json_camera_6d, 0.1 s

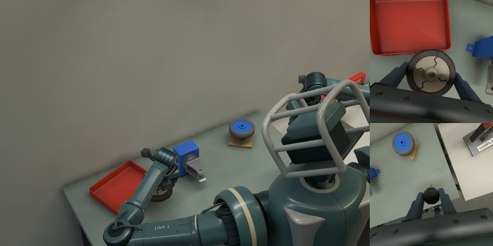R 383 -1 1859, -11 57 81, 94 -21 28, 34. L -91 225 1843, -15 55 82, 87 -33 38, 99. Base. Camera 1428, -1 -77 -64
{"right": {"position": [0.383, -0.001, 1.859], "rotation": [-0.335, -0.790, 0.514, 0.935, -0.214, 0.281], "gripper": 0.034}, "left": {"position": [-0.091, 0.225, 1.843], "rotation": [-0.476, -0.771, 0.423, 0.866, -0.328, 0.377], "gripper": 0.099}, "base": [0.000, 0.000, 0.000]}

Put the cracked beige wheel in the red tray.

{"right": {"position": [0.383, -0.001, 1.859], "rotation": [-0.335, -0.790, 0.514, 0.935, -0.214, 0.281], "gripper": 0.023}, "left": {"position": [-0.134, 0.211, 1.859], "rotation": [-0.524, -0.754, 0.396, 0.834, -0.360, 0.418], "gripper": 0.088}, "base": [0.000, 0.000, 0.000]}
